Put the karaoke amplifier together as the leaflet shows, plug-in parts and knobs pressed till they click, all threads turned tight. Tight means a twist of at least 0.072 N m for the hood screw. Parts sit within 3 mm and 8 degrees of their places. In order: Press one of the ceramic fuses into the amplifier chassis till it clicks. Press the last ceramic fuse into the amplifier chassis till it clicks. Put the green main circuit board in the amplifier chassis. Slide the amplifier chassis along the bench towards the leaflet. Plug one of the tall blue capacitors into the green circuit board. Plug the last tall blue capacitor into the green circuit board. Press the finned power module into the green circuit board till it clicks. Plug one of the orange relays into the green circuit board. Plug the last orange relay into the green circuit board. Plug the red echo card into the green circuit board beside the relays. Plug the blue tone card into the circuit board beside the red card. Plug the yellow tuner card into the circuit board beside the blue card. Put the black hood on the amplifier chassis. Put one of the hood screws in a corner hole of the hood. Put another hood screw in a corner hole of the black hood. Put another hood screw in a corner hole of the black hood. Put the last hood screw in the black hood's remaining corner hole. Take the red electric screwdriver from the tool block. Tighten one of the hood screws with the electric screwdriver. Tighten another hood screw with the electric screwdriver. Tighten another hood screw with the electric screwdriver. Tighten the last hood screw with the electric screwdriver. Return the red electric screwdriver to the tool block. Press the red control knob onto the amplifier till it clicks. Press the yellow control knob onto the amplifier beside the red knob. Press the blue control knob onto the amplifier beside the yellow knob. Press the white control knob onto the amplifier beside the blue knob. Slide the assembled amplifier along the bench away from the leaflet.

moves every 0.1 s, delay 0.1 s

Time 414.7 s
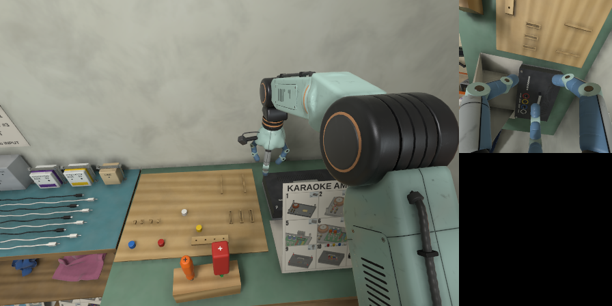C542 R529626383501600500523500597063t500460647i534520646m466520646e545538301

R474494480500499501500
R474495478499498501500
R475495477
R476495476500499500500
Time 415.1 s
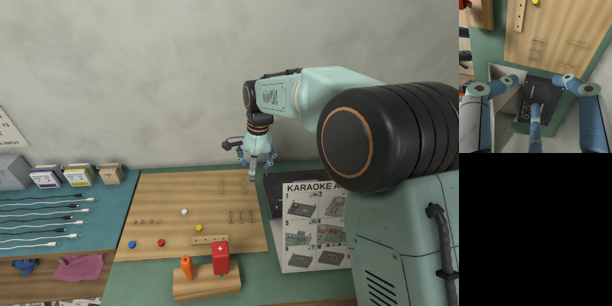C542 R518624373500600500521500598063t500460647i534520646m466520646e541533294

R477496475500499500500
R478496474500498500500
R479497474
R482498475499499500500
